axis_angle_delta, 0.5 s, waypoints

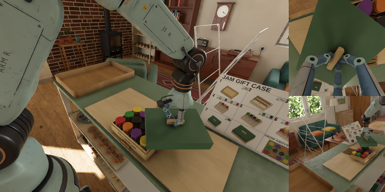R 435 -210 168, 0 0 -100, 71 71 0, 10, tips 0 -18 147, 6 9 143, -6 9 143. Base. Camera 60 -373 533, 62 56 -55, 68 -73 4

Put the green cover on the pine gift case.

position: -3.2 11.2 -0.4; rotation: 0.00 0.00 -1.00 34.7; gripper: 0.0; thumb: 0.0 1.9 -1.0; index: -1.1 -1.2 -0.9; middle: 1.2 -1.2 -0.9
